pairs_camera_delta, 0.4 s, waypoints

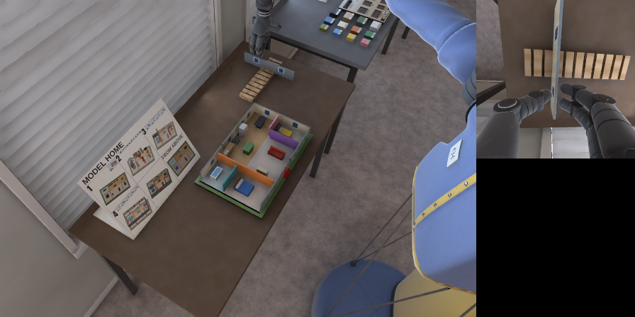R 101 -502 1778, -4 62 78, -52 65 -55, 13, tips 0 -19 177, 15 17 178, -15 17 178. Base. Camera 1285, 1 -57 -82

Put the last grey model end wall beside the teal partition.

position x=+0 y=+3 z=+6 rotation rx=+0.3 ry=-0.1 rz=-0.1 grip=-1 thumb thumb_x=+0 thumb_y=+0 thumb_z=+0 index index_x=+0 index_y=+0 index_z=+0 middle middle_x=+0 middle_y=+0 middle_z=+0 | base forward=+0 left=+0 turn_left=+0.0
